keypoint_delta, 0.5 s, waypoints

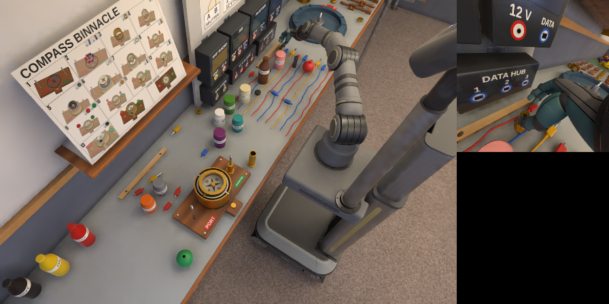R 280 989 1270, -47 88 2, 5 1 100, 35, tips 13 15 104, 20 63 105, 5 63 105. Base. Camera 1069, 1 85 53, 100 -1 0

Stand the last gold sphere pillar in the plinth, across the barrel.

R500535500500501500499500500t500500500m500500500 B500500500
